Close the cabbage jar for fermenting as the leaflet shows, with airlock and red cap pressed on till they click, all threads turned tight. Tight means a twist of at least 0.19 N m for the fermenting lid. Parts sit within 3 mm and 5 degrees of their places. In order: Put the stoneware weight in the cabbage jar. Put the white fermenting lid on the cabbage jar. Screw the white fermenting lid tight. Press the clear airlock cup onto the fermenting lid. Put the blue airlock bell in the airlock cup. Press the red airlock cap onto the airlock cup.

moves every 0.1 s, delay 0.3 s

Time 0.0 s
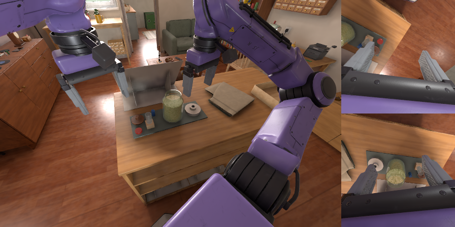C545 R524566344499600500423500437094e594554323 L459556314500600500423500437094e441515233 E461546

hold
E510500
E535500
E569500
E601500
E620500
E621500
E603500
E569500
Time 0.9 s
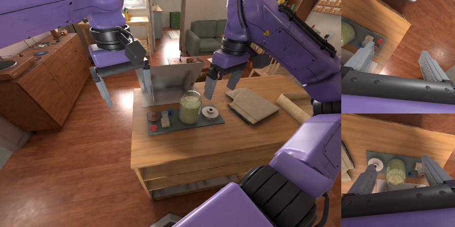C545 R548566336499600500411500455094e611554301 L478556321500600500411500455094e443515246 E474546

hold
hold
hold
hold
hold
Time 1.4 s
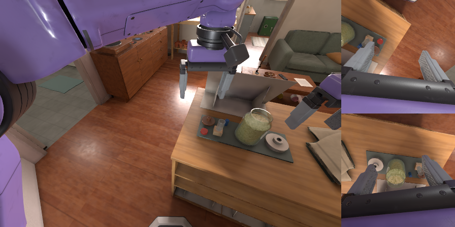C545 R592566302500600500400500502094e632554242 L523556321500600500400500502094e457515271 E501546

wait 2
B500500497
B500500492
B500500483
B500500475
R501500499 B500500468
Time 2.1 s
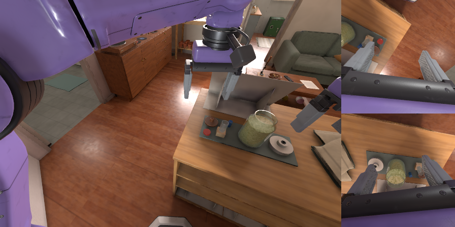C545 R594566301500600500400500503094e632554240 L525556321500600500400500503094e458515272 E502546

B500500461
B500500454
L501500499 B500500447
B500500442
B500500436
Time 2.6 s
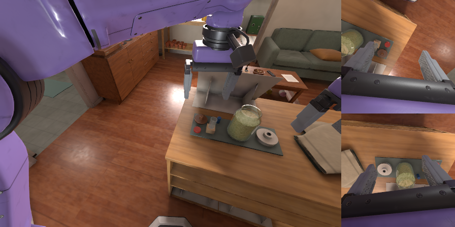C545 R594566301500600500400500503094e632554242 L525556321500600500400500503094e457515271 E502546

B500500431
B500500426
R500500499 B500500422
B500500418
B500500415
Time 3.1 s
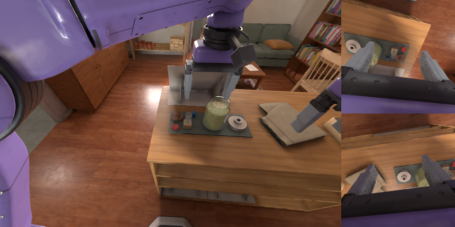C545 R594566301500600500400500503094e632554243 L525556321500600500400500503094e457515271 E502546

B500500413
B500500411
B500500410
B500500410
B500500411
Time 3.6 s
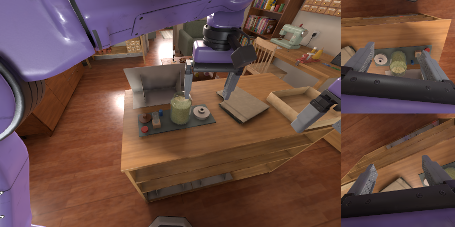C545 R594566301500600500400499503094e631554243 L525556321500600500400500503094e456515271 E502546

B500500412
B500500414
B500500416
B500500419
B500500423
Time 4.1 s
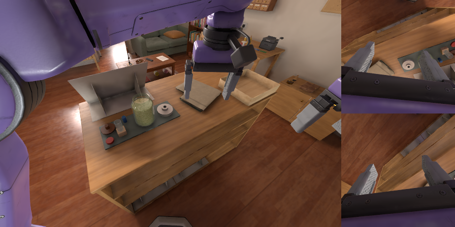C545 R594566301499600500400499503094e631554243 L525556321500600500400500503094e457515271 E502546

B500500428
B500500433
B500500438
B500500443
B500500450
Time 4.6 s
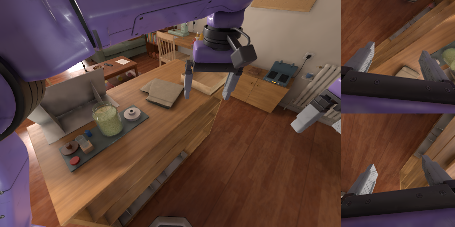C545 R594566301499600501400499503094e632554243 L525556321500600500400500503094e457515271 E502546

B500500457
B500500464
B500500471
B500500478
L498500501 B500500486
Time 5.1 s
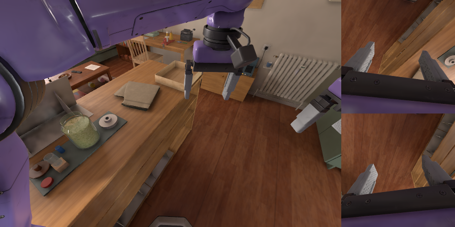C545 R594566301499600501400499503094e632554241 L525556321500600500400500503094e457515272 E502546

R499499501
B507500499
B520500500
B536500500
B549500501
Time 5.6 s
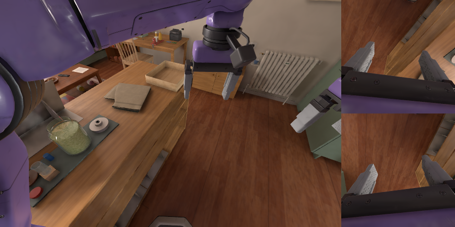C545 R594566301499600501400499503094e632554240 L525556321500600500400500503094e458515272 E502546

B558500501
B561500500
B559500500
B552500500
B541500500
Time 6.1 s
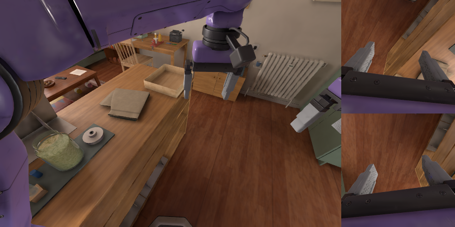C545 R594566301500600500400500503094e632554236 L525556321500600500400500503094e458515268 E502546

B526500500
B511500501
B501500506
B499500516
B499500527
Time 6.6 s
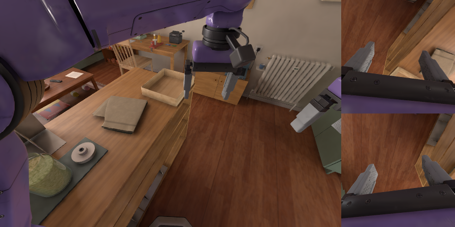C546 R594566300500600500400500503094e632553237 L525556321500600499400500503094e458515270 E502546

R498501503 L498501503 B500500538
B500500547
R498500502 B500500556
B500500563
B500500570
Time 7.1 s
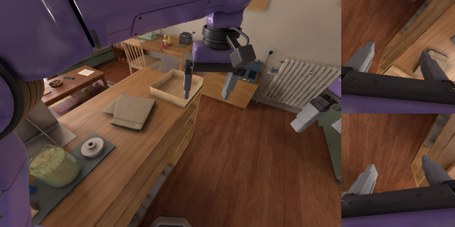C545 R593566301499600501400499503094e632554237 L525556321500600500400500503094e459515273 E502546

R499500500 L498499500 B500500576
B500500580
B500500583
B500500585
R499499499 B500500586
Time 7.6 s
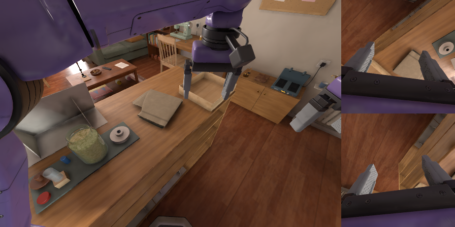C545 R593566301500600500400500503094e633553236 L525556321500600500400500503094e459515273 E502546

B500500585
B500500583
B500500579
B500500574
L500500499 B500500568
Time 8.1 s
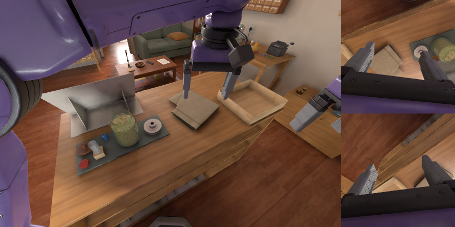C545 R593566301500600500400500503094e633553236 L524556321500600500400500503094e459515273 E502546

B500500562
B500500553
B500500544
L501500499 B500500534
R501500499 B500500525
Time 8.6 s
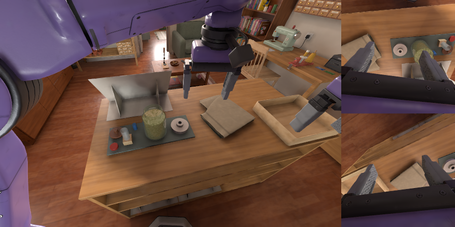C545 R593566301500600500400500503094e633553237 L525556321500600500400500503094e459515273 E502546

B500500514
R501500498 L502500499
hold
R501500499
hold
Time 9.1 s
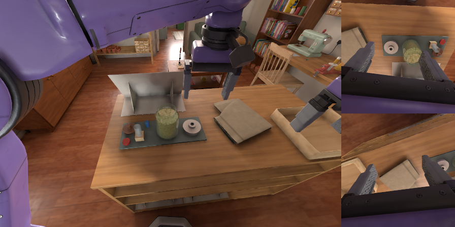C545 R593566301500600500400500503094e632553240 L525556321500600500400500503094e458515272 E502546

hold
hold
L488505506500500500460
L476511512500500500460
L459519521500500500460
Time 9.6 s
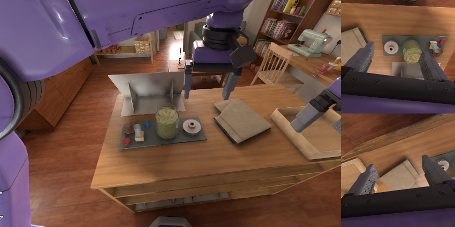C545 R593566301500600501400500503094e632554240 L525556321500600500400500503094e458515272 E502546

L448524527500500500488
L441527530e455500510
L438528531e455503511
L438528531e455506512
L438529531
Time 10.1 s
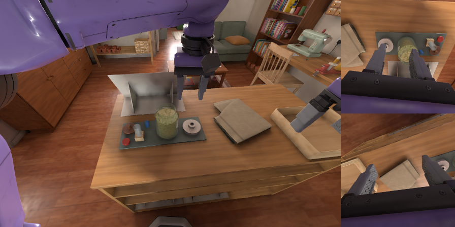C545 R593566301499600501400499503094e632554240 L513562327500600500400500503049e450514273 E502546

L438529532
L438529532
L438529532
L438529531e465517511
L439531531
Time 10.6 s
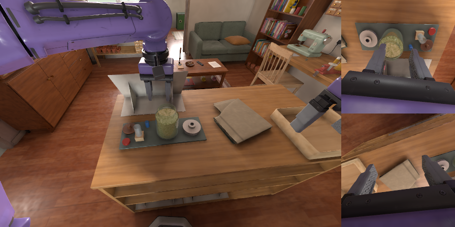C545 R593566301499600501400499503094e632554240 L489573339500600500400500503049e433516277 E502546

L441534530
L444539529
L447545527
L453551524e476526514
L458557522e478528515
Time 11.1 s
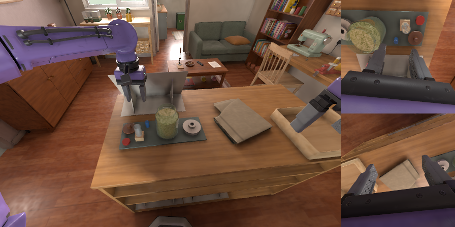C545 R593566301500600501400499503094e632554240 L465585352500600500400500504049e420522282 E502546

L466563518e482529516
L472567514e486529516
L480569510
L487567506
L493559503
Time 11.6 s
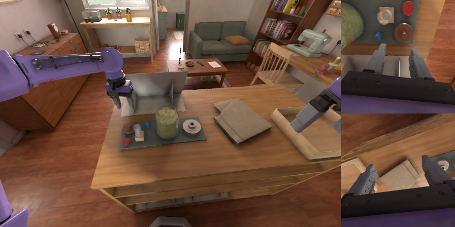C545 R593566301500600501400500503094e632554240 L447607361500600500400500503049e411533287 E502546

L497548501
L500531501
L500516500
hold
hold
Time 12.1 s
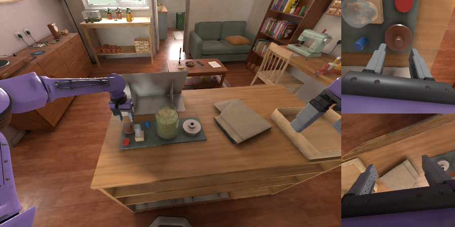C545 R593566301500600500400500503094e632554240 L443630363500600500400500503049e409542293 E502546

hold
hold
L500509499
L500518499e498510504
L500527498
L500528499
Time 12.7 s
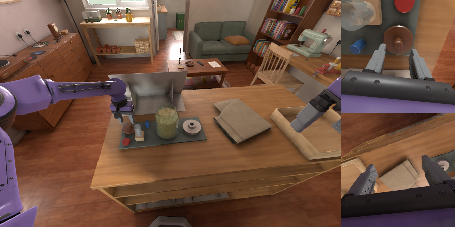C545 R593566301500600500400500503094e632554240 L443633363500600500400500503049e409543294 E502546

L500524499
L500518499
hold
hold
hold
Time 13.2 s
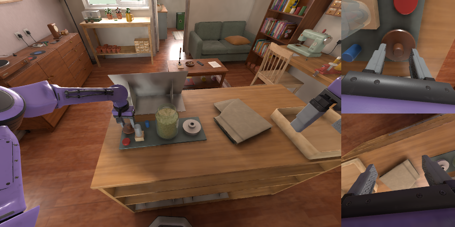C545 R593566301500600500400500503094e632553240 L443641362500600500400500503049e409547296 E502546

L500501500500500499460
L500500500500500499460
L500500500500500500465
L500500500500500500500
hold
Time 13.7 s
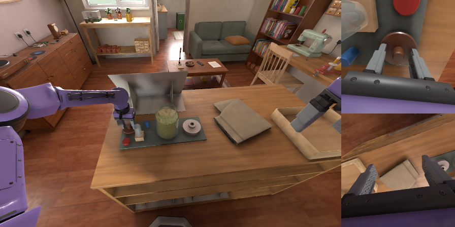C545 R593566301500600501400500503094e632553240 L443644362500600500400500503035e409548297 E502546

hold
L500491500
L500481500
L500465500
L500452500e495481487
L502439499e496477485
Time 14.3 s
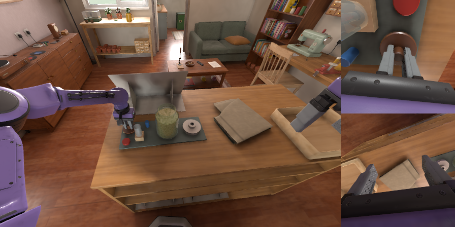C545 R593566301500600500400500503094e632553240 L443644362500600500400500504021e409548297 E502546

L505431499e499475484
L512427499e506473486
L521428499e513474489
L534434498
L546442498
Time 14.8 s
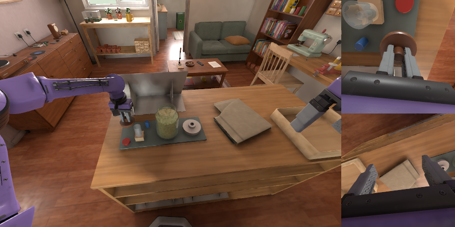C545 R593566301500600500400500503094e632554240 L443626362500600500400500503021e408541292 E502546

L559455497
L567467497
L573480496e546494510
L575489496e548500512
L573497496e547504512
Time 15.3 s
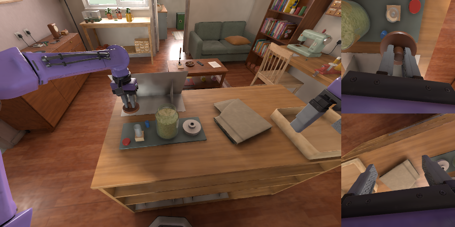C545 R593566301500600500400500503094e632554240 L456601362500600500400500503021e416531289 E502546

L568501497e546507511
L557504497
L545505497
L528504498
hold
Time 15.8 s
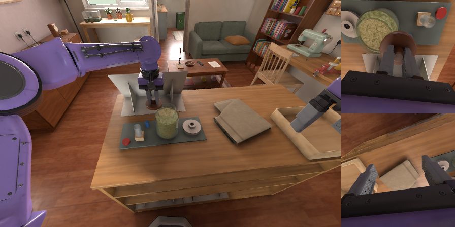C545 R593566301500600500400500503094e632554240 L484596361500600500400500503021e435531294 E502546

hold
hold
hold
hold
L500507499
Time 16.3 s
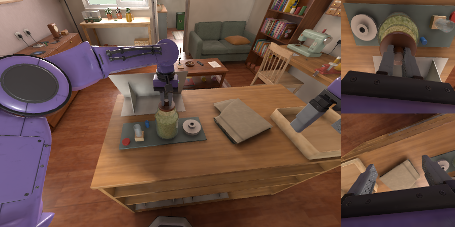C545 R593566301500600500400500503094e632554240 L496598360500600500400500503021e444533295 E502546

L499515498
L499527498
L499533499
L500534499
L500530499
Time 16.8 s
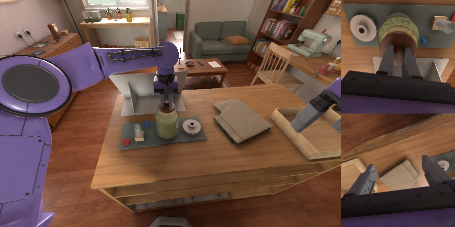C545 R593566301500600500400500503094e632554240 L496600360500600500400500503021e444533295 E502546

L500522499
L500514500
hold
L500503500
hold
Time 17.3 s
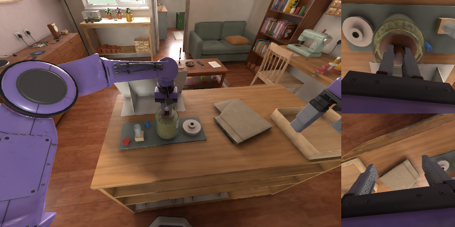C545 R593566301500600500400500503094e632554240 L496612359500600500400500504021e443536297 E502546

hold
R490505510500496500475 L500501500500500500513
R480510520500492500500 L500499500
R467517534500489500500 L499489500e496498499
R458522543500488500500 L499476500e496494496
R452525549500487500500 L499458500500503500500e496490493
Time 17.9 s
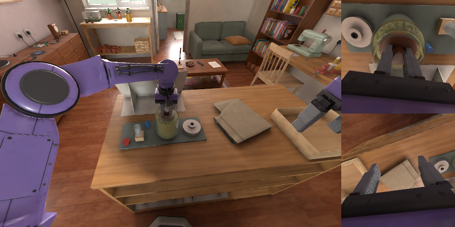C545 R592566302500600500400500502069e632554240 L496613360500600500400500504034e444536298 E502546

R450527551500487500500 L498445499500507500500
R449527552501487501500 L492437499500512500500
R449527552501487501500 L482438497500515500530
R449527552501487501500 L463455495500516500500
R448527552501487501500e464502554 L445474492499517500500e453489487
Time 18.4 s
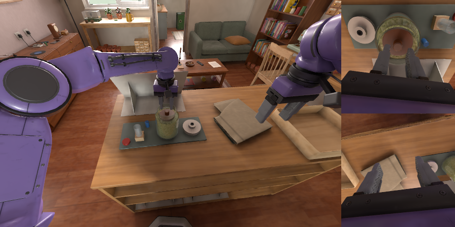C545 R576575319501600499401501486069e627548256 L496600359500600500400500507034e443534296 E502546

R448527552502487501500e461507553 L431491490499518500500e441494486
R448529552502487501500e459511551 L425499490499518500500e436499484
R450532551502487501500e457515548 L424502489500518500500e437503481
R453537549501488501500e455519544 L425503489500517501500e439507480
R456543545501488501500e457524540 L425503488500517501500
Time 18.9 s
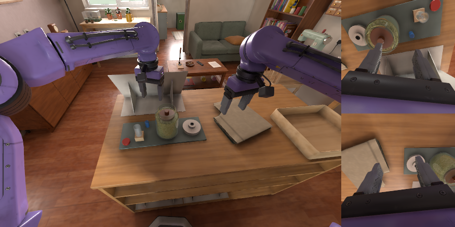C545 R557585339501600499405500469069e613546277 L479586357500600500404500529064e430528291 E502546

R459549541501488500500e459529535 L425503489499518501500
R464557536501487500500 L426503489499518501500
R470563530501487500500 L429503490499518500500
R478566523501487501500e478539518 L439503490499518500500
R485566516502488501500 L451503492499517501500
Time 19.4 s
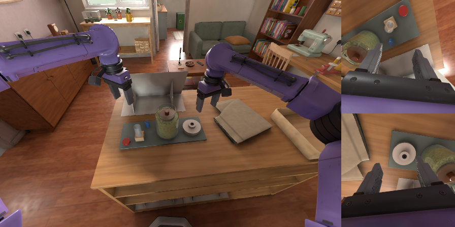C545 R539601357500600499412500453069e596553294 L450587353501600501414500551064e406531282 E502546

R491559510502488501500 L469502494500512501500
R496549505502488500500 L484502497
R499532502501491500500
hold
R500506500
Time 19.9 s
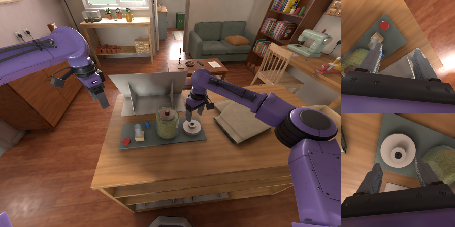C545 R531626365500600499421500439069e586567301 L429588350501600500427500569064e392537275 E502546

hold
hold
R500500500
R500508500
R500521499e501512500
R500530499e500518501
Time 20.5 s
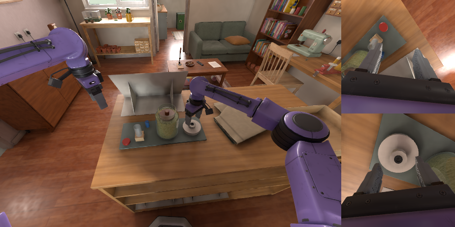C545 R531632365500600500425500434069e586571302 L428588349500600500428500569064e391537274 E502546

R500529499
R500520500
R500511500
hold
hold
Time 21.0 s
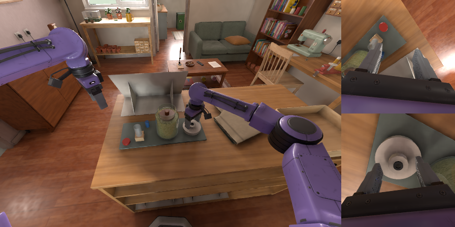C545 R531640365500600500425500434069e586575302 L428588349500600500428500569064e391537274 E502546

R500500500500500500460
R500500500500500500460
R500500500500500500460
R500500499500500500460
hold
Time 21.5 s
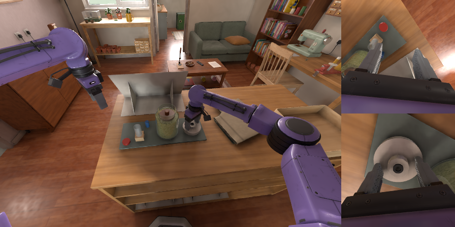C545 R531642365500600500425500434052e586577302 L428588349500600500428500569064e391537274 E502546

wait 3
R500491500
R500481500500499500500
R500465500500492500500
R500452500500484500500e501482499
R500439500500478500500e500477498
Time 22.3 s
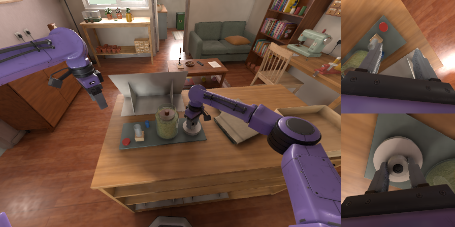C545 R531641365500600500425500434040e586577302 L428588349500600500428500569064e391537274 E502546

R500431500500475500500e498475498
R500425500500474500500e495471498
R497424499500474500500e490468498 L500499500
R485429498500474500500e480470500
R470437496500474500500e469473502
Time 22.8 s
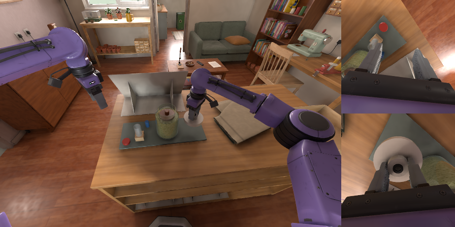C545 R531620365500600500442500419040e586569302 L428588349500600500428500569064e391537274 E502546

R452455493500474500500e458481505
R438472491500474500500e450489506
R432489490500474500500e447497506
R433497490500474500500e446502504
R443503491500474500500e453506502
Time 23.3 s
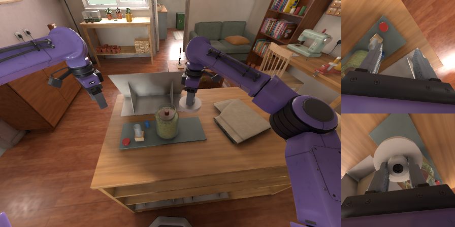C545 R521595364500600500474500403040e578558302 L428588349500600500428500569064e391537274 E502546

R455505492501475500500
R472505495501482500500
hold
R496501499500496501500
hold
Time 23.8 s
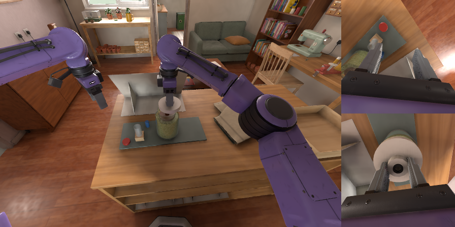C545 R499595360500600500509500400040e558558303 L428588349500600500428500569064e391537274 E502546

hold
hold
R500506500
R500512500
R500518500
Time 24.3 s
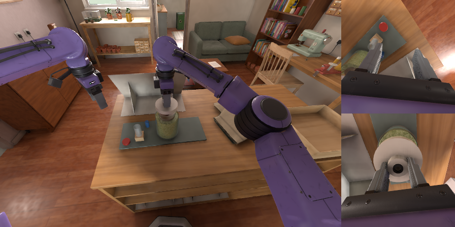C545 R496595360500600500515500401040e556559303 L428588349500600500428500569064e391537274 E502546

R500519500
R500516500
R500511500
R500506499
hold
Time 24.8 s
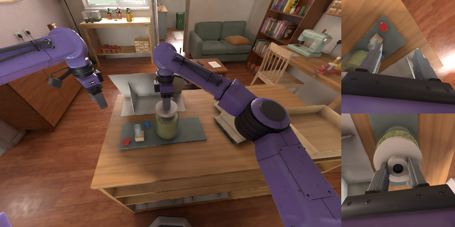C545 R496600360500600500515500401040e557561304 L428588349500600500428500569064e391537274 E502546

hold
hold
R500501500500503500500
R500502500500521500500
R500502500500542500500
R500502500500560499500
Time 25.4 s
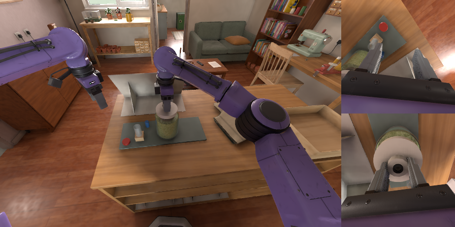C545 R496602360499600500515500401040e558562304 L428588349500600500428500569064e391537274 E502546

R500502500500568499500
R500503500500570499500
R500503499500571500500
R500503499500571500500
R499503499500572500500
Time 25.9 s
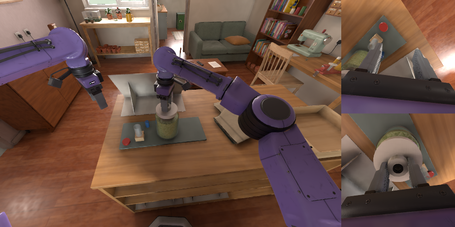C545 R496602360500600500463500407040e557558303 L428588350500600500428500569064e391537274 E502546

R500503499500572500500
R499503499500572500500
R499502499499571500500
R499502499499571500500
R499502499499571500500
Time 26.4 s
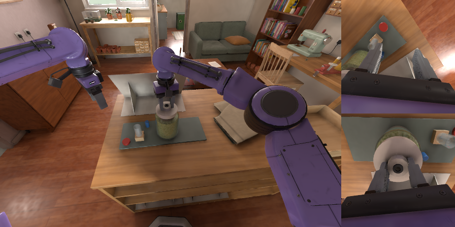C545 R496603360500600501403500477040e555550300 L428588349500600500428500569064e391537274 E502546

R499503499500572499500
R499502499500572499500
R499502499500568499500
R499502499500550499500
hold
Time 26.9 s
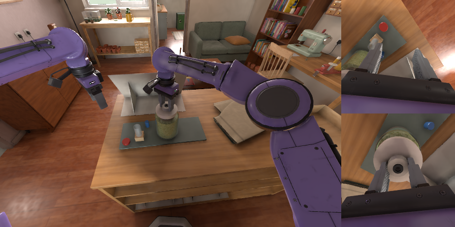C545 R496603360499600500425500566040e551543297 L428588350500600500428500569064e391537274 E502546

hold
R499502500499504500500
hold
hold
hold
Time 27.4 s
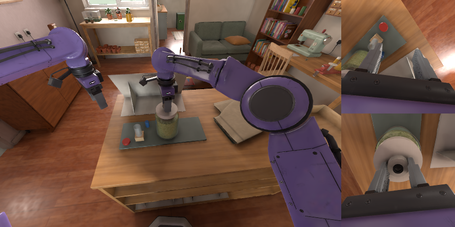C545 R497603360500600501478499598040e548540294 L428588350500600500428500569064e391537274 E502546

R499502500499500500517
hold
hold
hold
R500499499500489500500
